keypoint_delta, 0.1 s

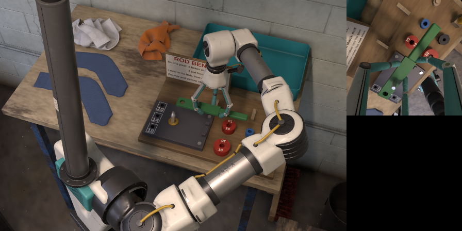R 116 1201 934, 0 100 1, -24 1 -97, 49, tips 0 -17 197, 31 21 200, -31 21 200. Camera 1330, -1 80 60, 100 1 0

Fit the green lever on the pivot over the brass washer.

R469503478495500484502499513t500526490i496480497m505479497
